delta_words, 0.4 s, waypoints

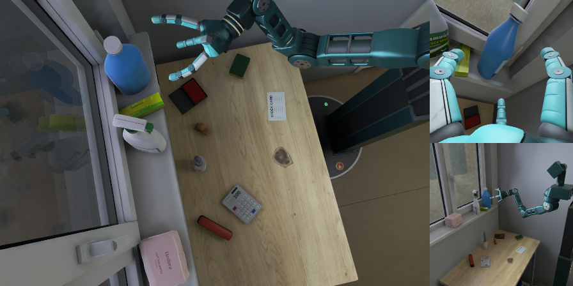R -107 817 404, -95 31 -10, -10 0 99, 148, tips 0 -80 152, 73 42 153, -73 42 153. Camera 1392, 1 98 18, 100 -1 0

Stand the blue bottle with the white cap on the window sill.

done
